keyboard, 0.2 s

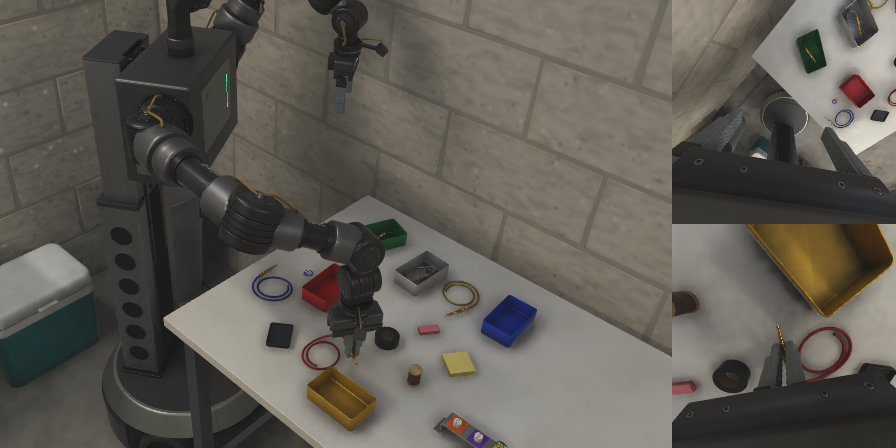R 103 1150 1101, 0 100 0, -96 0 -29, 7. L 68 806 1647, 0 100 0, -17 0 -99, 110. Base. Camera 1191, 3 59 81, 100 -6 0

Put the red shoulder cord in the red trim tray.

R> a3 r41 x7
